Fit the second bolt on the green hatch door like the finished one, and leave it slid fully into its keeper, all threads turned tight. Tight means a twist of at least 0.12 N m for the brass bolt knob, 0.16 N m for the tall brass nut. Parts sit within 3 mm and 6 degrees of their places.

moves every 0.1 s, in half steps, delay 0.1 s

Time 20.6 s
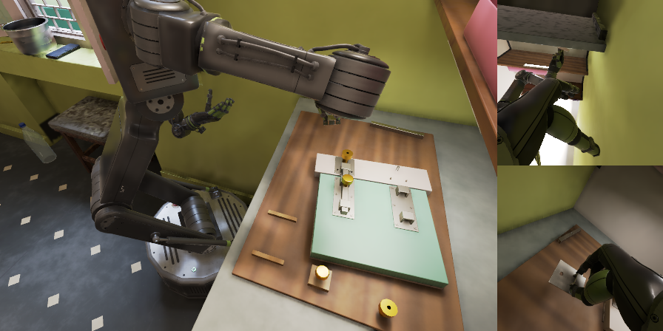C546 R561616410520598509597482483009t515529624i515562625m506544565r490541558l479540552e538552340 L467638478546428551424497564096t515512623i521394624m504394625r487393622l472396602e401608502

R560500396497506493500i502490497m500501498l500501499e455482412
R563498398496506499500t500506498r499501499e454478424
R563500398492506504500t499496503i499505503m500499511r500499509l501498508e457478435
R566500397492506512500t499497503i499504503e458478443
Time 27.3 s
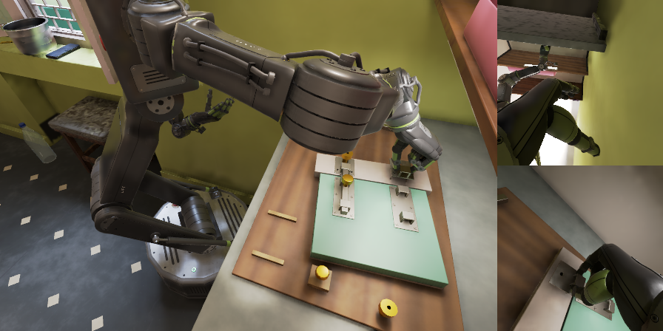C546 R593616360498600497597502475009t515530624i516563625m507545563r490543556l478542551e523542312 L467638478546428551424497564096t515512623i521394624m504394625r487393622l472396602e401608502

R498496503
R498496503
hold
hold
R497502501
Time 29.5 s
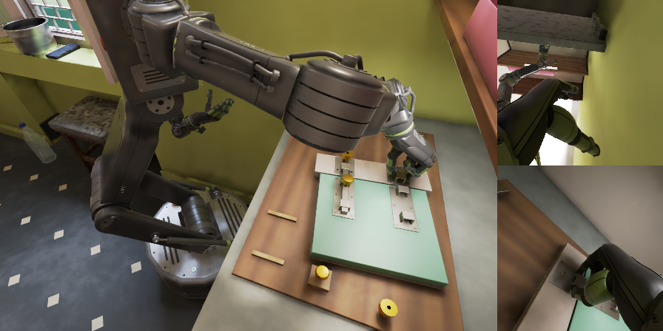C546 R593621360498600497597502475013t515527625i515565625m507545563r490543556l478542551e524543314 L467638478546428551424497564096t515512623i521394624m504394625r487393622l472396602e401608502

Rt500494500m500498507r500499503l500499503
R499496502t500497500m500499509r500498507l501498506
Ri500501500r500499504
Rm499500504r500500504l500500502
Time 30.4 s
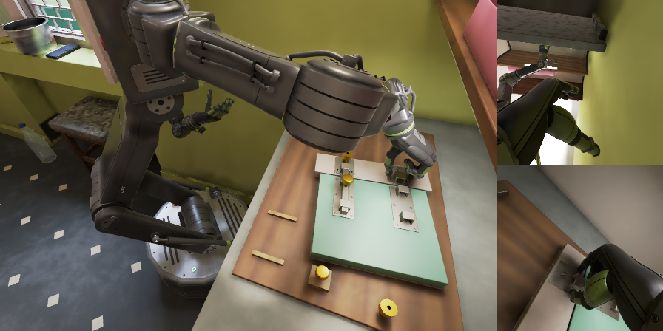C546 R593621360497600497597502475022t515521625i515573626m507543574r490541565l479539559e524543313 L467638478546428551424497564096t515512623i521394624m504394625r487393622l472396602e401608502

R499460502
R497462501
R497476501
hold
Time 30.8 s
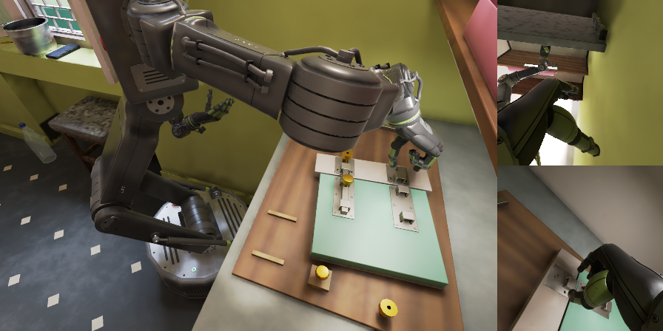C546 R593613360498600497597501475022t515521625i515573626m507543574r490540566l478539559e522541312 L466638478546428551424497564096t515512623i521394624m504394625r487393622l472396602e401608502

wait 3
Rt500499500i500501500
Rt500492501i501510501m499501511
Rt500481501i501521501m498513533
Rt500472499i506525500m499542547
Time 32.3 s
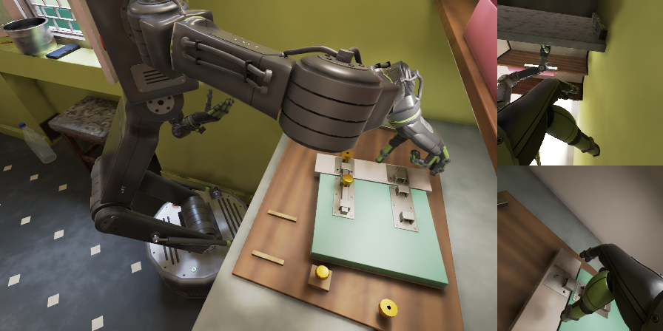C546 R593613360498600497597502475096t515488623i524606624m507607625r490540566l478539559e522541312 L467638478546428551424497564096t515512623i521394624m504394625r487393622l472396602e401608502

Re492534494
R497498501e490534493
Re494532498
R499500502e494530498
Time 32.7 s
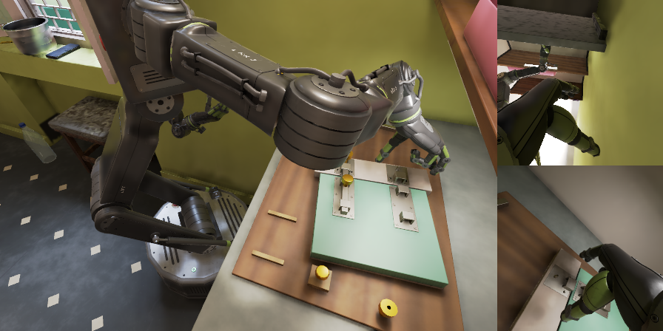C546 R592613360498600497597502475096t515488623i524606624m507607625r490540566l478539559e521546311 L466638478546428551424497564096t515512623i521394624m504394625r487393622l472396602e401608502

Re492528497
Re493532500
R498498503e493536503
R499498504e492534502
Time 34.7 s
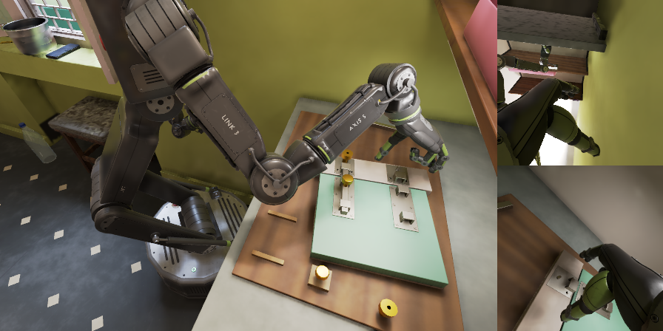C546 R593613360498600498597502474096t515488623i524606624m507607625r490540566l478539559e510596333 L466638478546428551424497564096t515512623i521394624m504394625r487393622l472396602e401608502

hold
R499496502
hold
hold
hold
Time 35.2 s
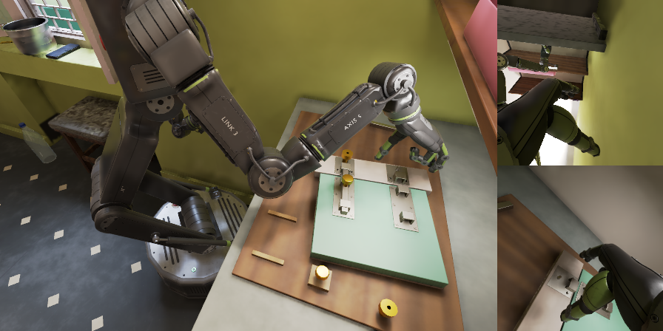C546 R593613360498600497597502474096t515488623i524606624m507607625r490540566l478539559e509600341 L466638478546428551424497564096t515512623i521394624m504394625r487393622l472396602e401608502

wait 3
R502498511500490493500t500518502i500488501m500488500
R507500526500480486500
R516502549499464476500t500515501i500487500m500488500
R523502570499448468500t500511500i500489500m500488500
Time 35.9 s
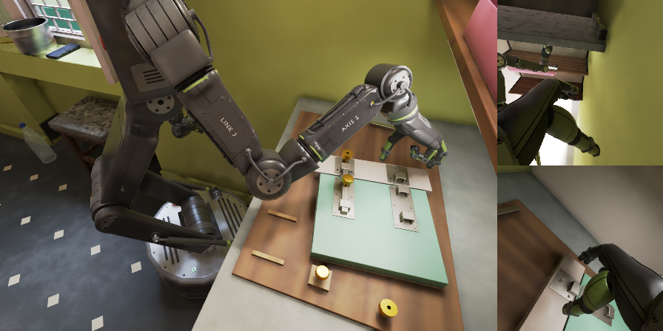C546 R594613363503600497598496481081t515501625i524596626m507597625r490540566l478539559e507601340 L467638478546428551424497564096t515512623i521394624m504394625r487393622l472396602e401608502

R530502585499436466500t500512500i500488500m500488500
R536502594497430469500t500506500i500488500m500488500
R542504600491426477500t500504500i500494500m500489500
R546504605486424488500t500503500i500495500m500495500
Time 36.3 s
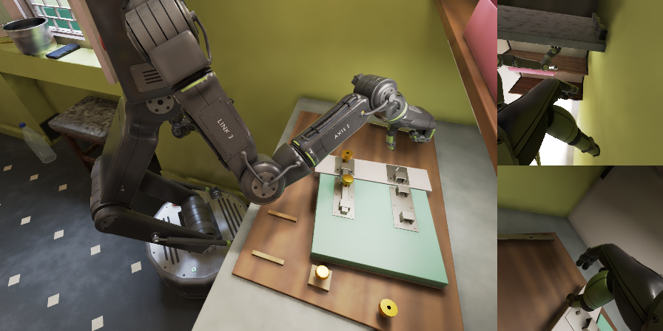C546 R601613381527596502593473526053t515514625i524581625m507583625r490540566l478539559e505602338 L466638478546428551424497564096t515512623i521394624m504394625r487393622l472396602e401608502

R547504606482426498500i500497500m500496500
R548502601479430506500t500499500i500499500m500499500
R542506588478440512500t501506499i500496500m500495499r500500499
R536514572477450516500t500501500i500499500m500499500r499500500
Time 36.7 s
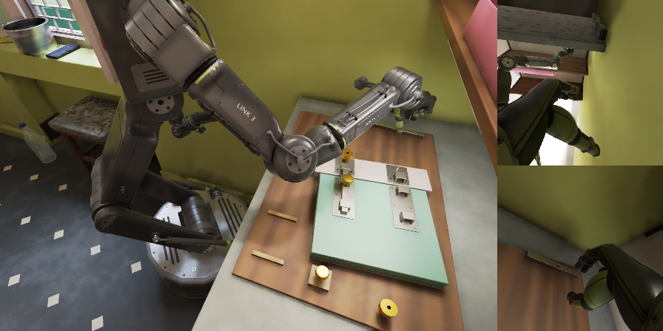C546 R612615404528596504563478574045t515516625i524577625m507576625r490540566l478539559e522590346 L467638478546428551424497564096t515512623i521394624m504394625r487393622l472396602e401608502

R521518545482470519500t500501500r499500500
R505520518487490516500m500502500r500500501
R499514502493500510500
hold
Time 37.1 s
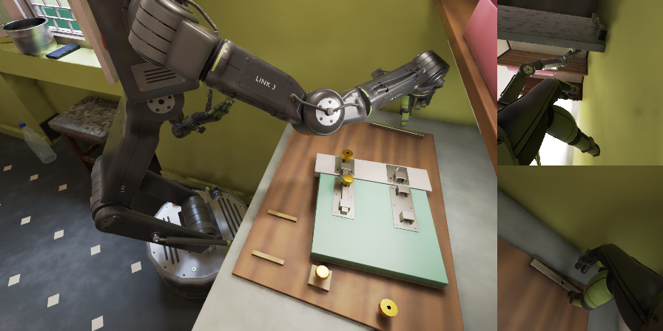C546 R616620415515599496545497589043t515518624i524576625m507575625r490540566l478539559e533578362 L467638479546428551424497564096t515512623i521394624m504394625r487393622l472396602e401608502

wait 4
R498498499
hold
hold
R499508494t500506500i500495500m500496500
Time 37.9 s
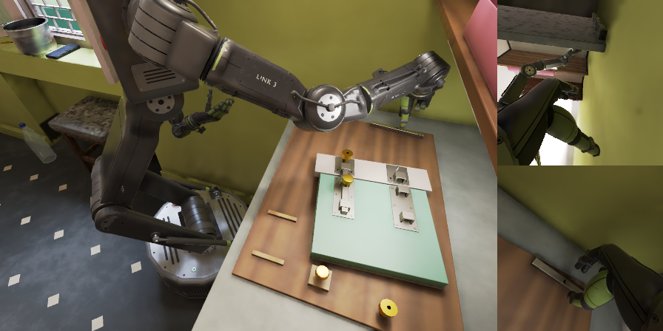C546 R616621415513599495546498589043t515518625i524576625m507576625r490540567l478539559e534577363 L467638479546428551424497564096t515512623i521394624m504394625r487393622l472396602e401608502

R499518494
R498526496i500495500m500496500
R498530499t500505500i500495500m500496500
R498528499t500504500i500495500m500496500
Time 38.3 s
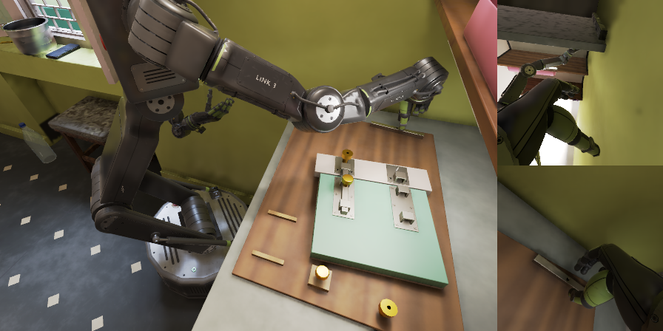C546 R616625414513599495546499589034t515523625i524571625m507572625r490540567l478539559e533578364 L467638479546428551424497564096t515512623i521394624m504394625r487393622l472396602e401608502

R498520499t500505500i500495500m500496500
R497510498t500505500i500495500m500496500
Rt500505500i500495500m500496500
Rt500505500i500495500m500496500
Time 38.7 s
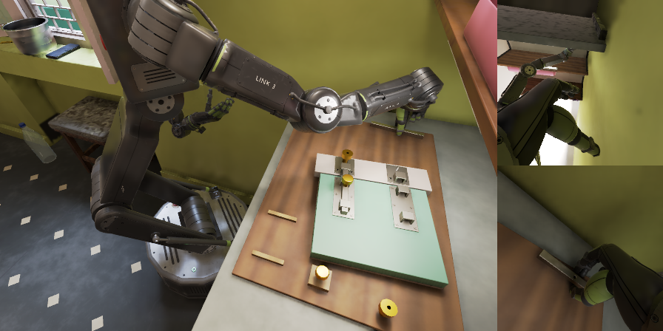C546 R616630414513599495546499589023t515528625i524565625m506567625r490540567l478539559e533580365 L467638479546428551424497564096t515512623i521394624m504394625r487393622l472396602e401608502

Rt500505500i500494500m500496500
Rt500505500i500499500m500496501
Rt500505500m500496501
Rt500500499m500495500
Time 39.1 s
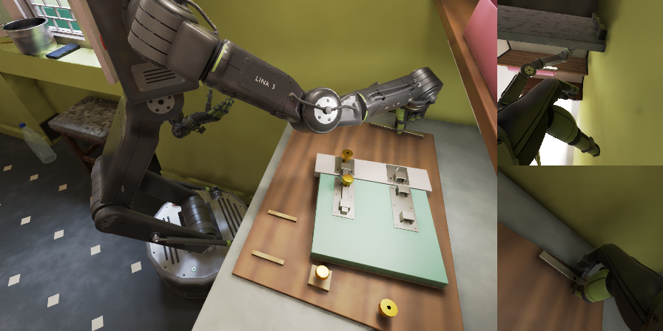C546 R616630414513599495546498589013t515533625i524560626m506562625r490540567l478539559e533580365 L467638479546428551424497564096t515512623i521394624m504394625r487393622l472396602e401608502

Rt500502499i500497499m500498499
Rt500510497i499494498m500495497r500500498
Rt501518494i499491497m499493496r500500497l501500497
R500494500t502523492i498490497m499491496r500500497
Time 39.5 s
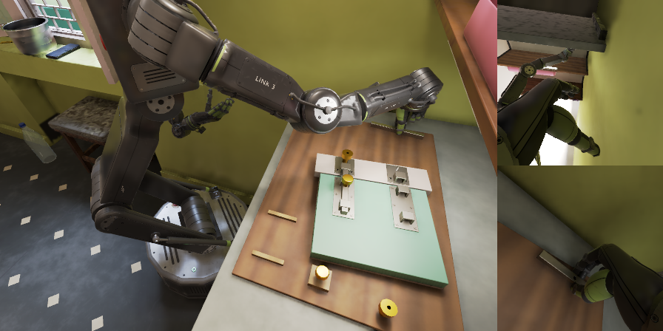C546 R616630414513599495546499589011t515534625i524560625m507560625r490540566l478539559e533580365 L467638479546428551424497564096t515512623i521394624m504394625r487393622l472396602e401608502

R497482501502500497500r500500497
R497464501504500493500r500500497l501501498
R494444494508500488500t502520492i498489496r500500497l501501498
R491432484510504485500r500500497l500500498
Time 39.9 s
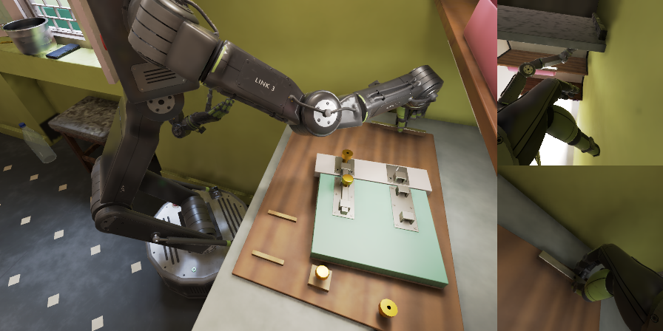C546 R616627414515599496546496589009t515536624i524560626m506560625r490540562l479540556e532580362 L467638479546428551424497564096t515512623i521394624m504394625r487393622l472396602e401608502

R479442452510514485500r500500497l500500498
R468458421511524488500
R461478400511532491500r500501498l500501498
R458490390513536492500
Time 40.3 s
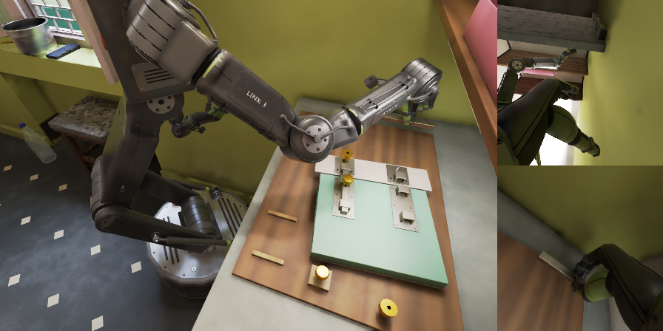C546 R613615404526597501554484583009t515536624i523560626m506560625r490540559l479540553e525586346 L467638479546428551424497565096t515512623i521394624m504394625r487393622l472396602e401608502

R457496385510538492500e420526411
R457496385509540494500r500501499l500501499e419520422
R457496385508540496500e421512431
R458496386506540499500e426506441
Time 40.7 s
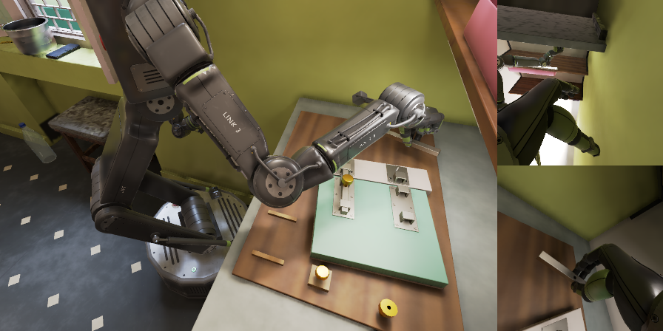C546 R604614378532595501574474562009t515536624i523560626m506560625r490541557l478541552e508592326 L467638478546428551424497564096t515512623i521394624m504394625r487393622l472396602e401608502

R458496386504540501500r499501499e428504452
R460496387503540502500e432506465
R461498385504542505500
R460498387504542508500
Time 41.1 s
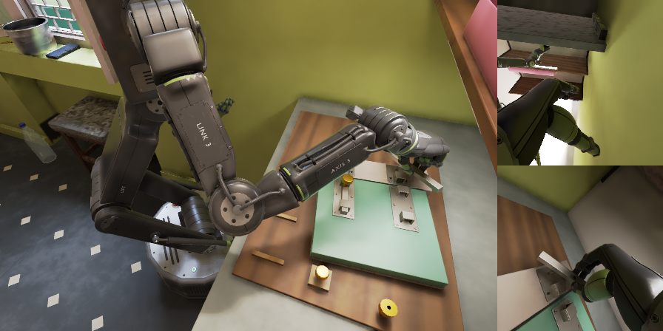C546 R595613352532595496589471536009t515536624i523560626m506560625r490542556l478542551e492593315 L466638478546428551424497564096t515512623i521394624m504394625r487393622l472396602e401608502

R459498384503542509500
R460498382503542509500
R462500384504542512500
R462502388503542517500
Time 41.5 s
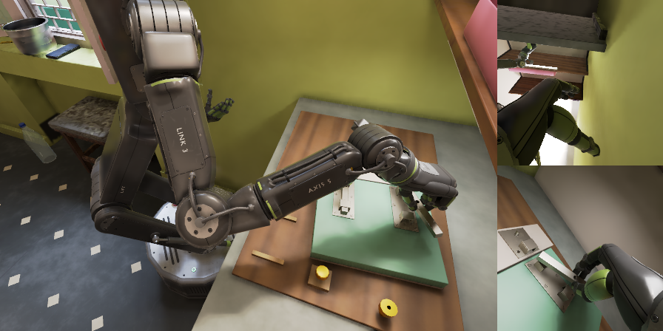C546 R586613326525596490597476506009t515536624i523560626m506560625r490542556l478542551e481593310 L466638478546428551424497564096t515512623i521394624m504394625r487393622l472396602e401608502

R469508405504538519500
R478516425504530522500
R489522459503518524500
R499524487503508521500
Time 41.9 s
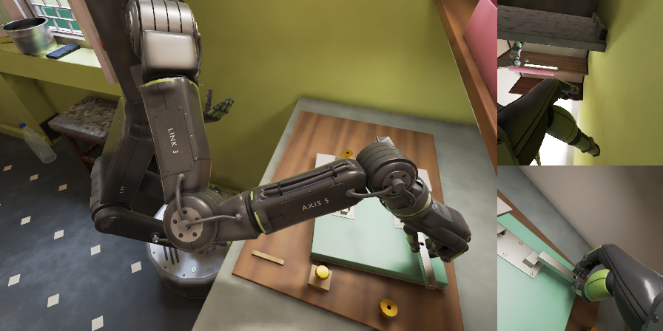C546 R579615304509599490597489479009t515536624i523560626m506560625r490542556l478542551e479591308 L466638478546428551424497564096t515512623i521394624m504394625r487393622l472396602e401608502

R502516501503502514500
R501502503
hold
hold
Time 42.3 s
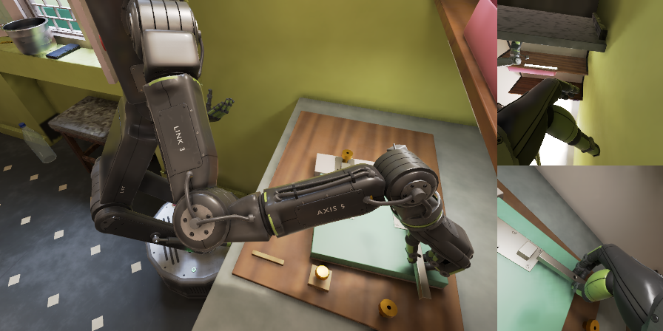C546 R579619302498600491597500475009t515536624i523560626m506560625r490542556l478542551e483590307 L466638478546428551424497564096t515512623i521394624m504394625r487393622l472396602e401608502

hold
hold
R501498506
hold
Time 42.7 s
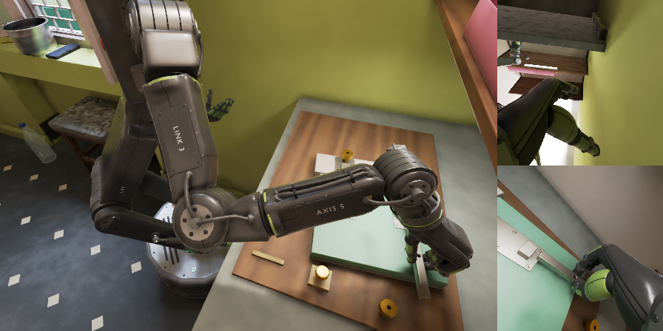C546 R578619302498600491597500475009t515536624i523560626m506560625r490542556l478542551e483590307 L466638478546428551424497564096t515512623i521394624m504394625r487393622l472396602e401608502

hold
hold
R499500504495500497500
R497506508493500493500
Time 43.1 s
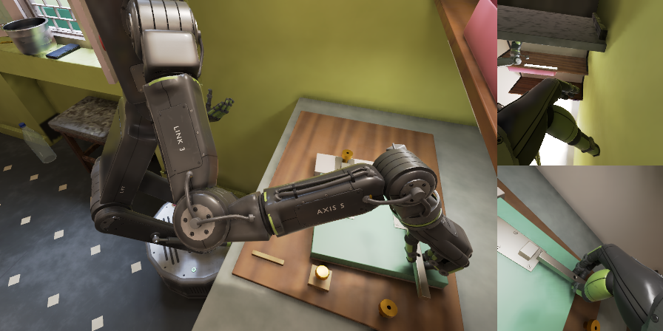C546 R579619303498600491597499475009t515536624i523560626m506560625r490542556l478542551e483590308 L466638478546428551424497564096t515512623i521394624m504394625r487393622l472396602e401608502

R496508507
R498506503497500498500
hold
hold
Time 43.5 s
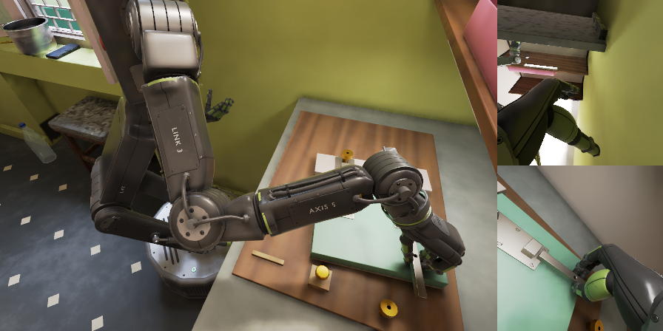C546 R578622303501599487597496475009t515536624i523560626m506560625r490542556l478542551e480592309 L466638478546428551424497564096t515512623i521394624m504394625r487393622l472396602e401608502

hold
R500496507
R501496510
R501498513498500499500
R503498514
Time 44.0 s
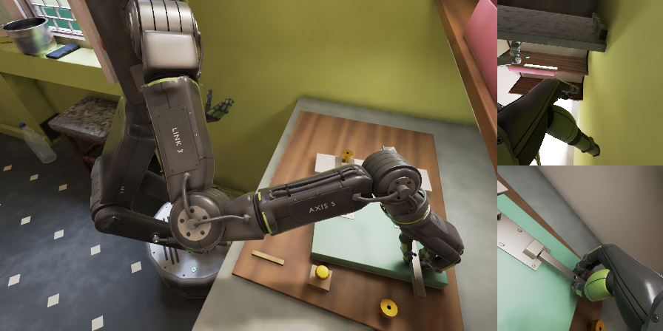C546 R578622304501599487597495475009t515536624i523560626m506560625r490542556l478542551e480592309 L466638478546428551424497564096t515512623i521394624m504394625r487393622l472396602e401608502

R503496514
R502496511t502519493i498488496r500501499
R502496511
R502496508
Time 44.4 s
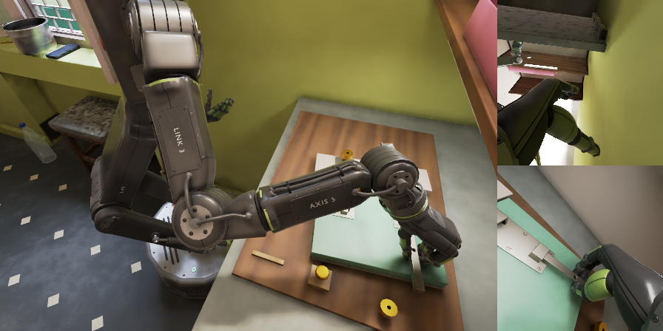C546 R579622307502599487597495475009t515536624i523560626m506560625r490542556l478542551e481592309 L466638478546428551424497564096t515512623i521394624m504394625r487393622l472396602e401608502

hold
hold
R502496508
R504496512502502501500
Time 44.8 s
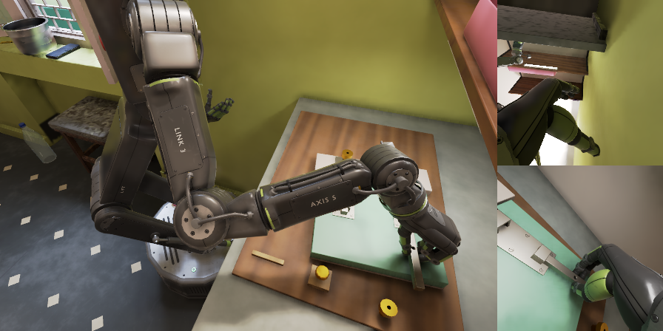C546 R579622308502599487597495475009t515536624i523559626m506560625r490543556l478542551e481592310 L466638478546428551424497564096t515512623i521394624m504394625r487393622l472396602e401608502

R505496518501502503500
R505498525
R508498532
R508496534
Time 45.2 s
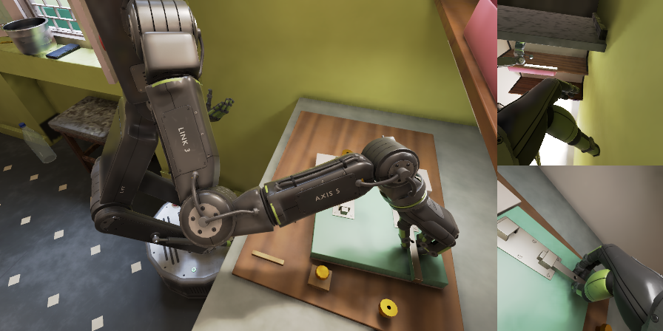C546 R580622312500599487597496474009t515536624i523559626m506560625r490543556l478542551e484593311 L466638478546428551424497564096t515512623i521394624m504394625r487393622l472396602e401608502

R508496534
R508498534
R508498532
R507496526
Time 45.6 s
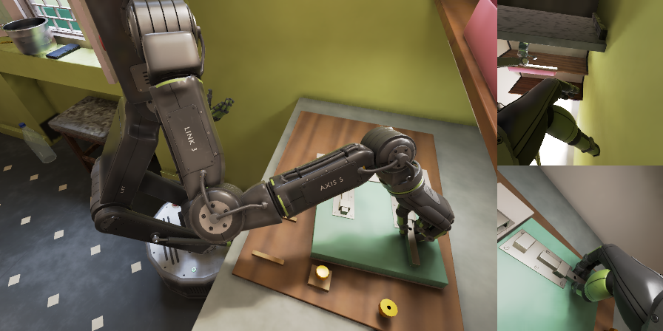C546 R582622319500599487597496475009t515536624i523559626m506560625r490543556l478542551e487594313 L466638478546428551424497564096t515512623i521394624m504394625r487393622l472396602e401608502

hold
R499498504
hold
hold
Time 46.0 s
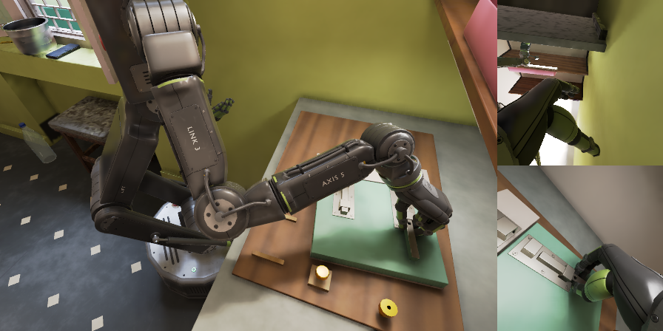C546 R583622322500599487597496475009t515536624i523559626m506560625r490543556l478542551e488595314 L466638478546428551424497564096t515512623i521394624m504394625r487393622l472396602e401608502

hold
Rt502515495i499491497m500493497
R501496503t501505499i500497499m500497499
Rt500499500i500501500m500501500
R500496500t500497500i499503500m500503500
R495498489t500496500i500505500m500505500
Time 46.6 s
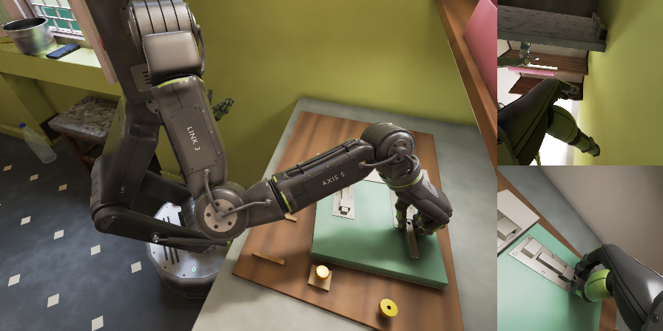C546 R583622322500599487597496475011t515534625i524560626m506560626r490543556l478542551e488595314 L466638478546428551424497564096t515512623i521394624m504394625r487393622l472396602e401608502

R492498476t500491500i500508500m500508500r500500503l501498503
R489498462t500493500i500505500m500505500r500499504l500499503
R486498452t500496500r500498507l500498505
R488500456r500499504l500499503
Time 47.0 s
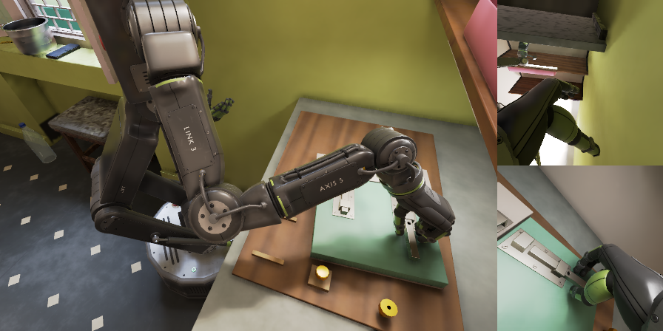C546 R582621316500599487597496475026t514527625i523567626m506568626r490542558l478541553e486594312 L466638478546428551424497564096t515512623i521394624m504394625r487393622l472396602e401608502

R492500468r500501504
R497498486r500500502l501500502
Rr500500502
hold
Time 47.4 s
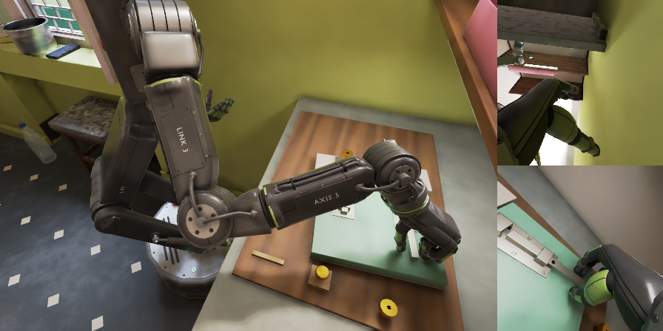C546 R580622309500599487597496475027t514526625i523567626m506568626r490542564l478540557e483593310 L466638478546428551424497564096t515512623i521394624m504394625r487393622l472396602e401608502

Rr500499501l500500502
R499498502t501507500i501494500m500494500r500499502
Rr500499501
Rt500506500i500494500m500494500
